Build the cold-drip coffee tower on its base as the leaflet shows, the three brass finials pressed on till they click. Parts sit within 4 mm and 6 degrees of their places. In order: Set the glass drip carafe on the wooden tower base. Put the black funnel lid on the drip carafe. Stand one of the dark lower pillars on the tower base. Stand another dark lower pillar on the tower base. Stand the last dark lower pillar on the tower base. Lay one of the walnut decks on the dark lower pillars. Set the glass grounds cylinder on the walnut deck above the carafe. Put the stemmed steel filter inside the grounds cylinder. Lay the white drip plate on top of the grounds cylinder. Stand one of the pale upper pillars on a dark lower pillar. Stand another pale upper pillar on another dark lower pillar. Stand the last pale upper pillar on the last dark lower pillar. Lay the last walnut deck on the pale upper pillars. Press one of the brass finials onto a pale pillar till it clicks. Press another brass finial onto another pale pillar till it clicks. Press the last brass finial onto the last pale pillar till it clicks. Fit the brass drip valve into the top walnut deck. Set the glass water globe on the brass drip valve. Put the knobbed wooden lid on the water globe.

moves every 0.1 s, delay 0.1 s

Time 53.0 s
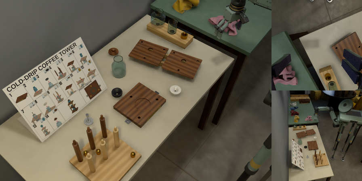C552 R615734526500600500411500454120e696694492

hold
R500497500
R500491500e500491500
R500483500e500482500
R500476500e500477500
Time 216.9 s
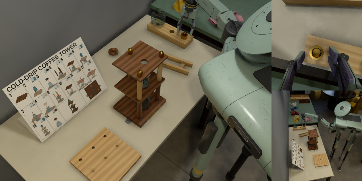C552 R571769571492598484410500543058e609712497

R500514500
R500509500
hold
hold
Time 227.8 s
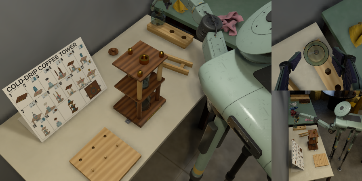C552 R534747599489594532594500534079e581706500

R499499500
hold
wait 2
R499505499500501500497
R499509498500501500491
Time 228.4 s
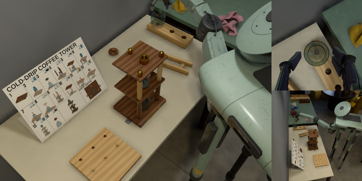C552 R534747599489594532594500534079e581706500

R500514499
R501515500500500500494
R501514500
R500510500
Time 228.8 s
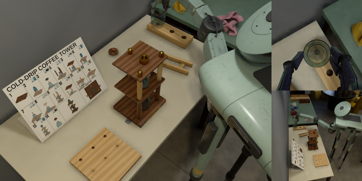C552 R534752598489594532594500533067e583708500

R499505499
R499502499
hold
R501500500500500500476
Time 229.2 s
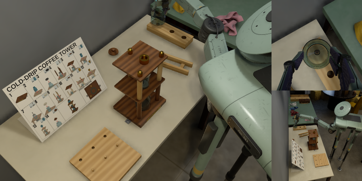C552 R533755598489594532594500533067e584710500

hold
hold
hold
hold
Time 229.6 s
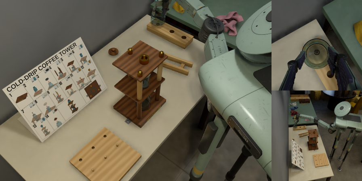C552 R534755598489594532594500533055e584710500

hold
hold
hold
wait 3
R501501501
